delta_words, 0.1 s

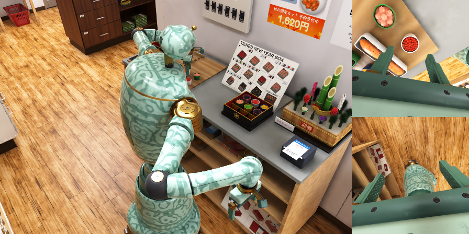R 209 954 609, 1 100 0, -77 1 -64, 110. L 44 996 1640, 0 100 -1, -19 -1 -98, 64. Base. Camera 1112, -2 65 76, 100 4 0

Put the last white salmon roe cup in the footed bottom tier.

R right 0 L down 12 close 3 B500500500
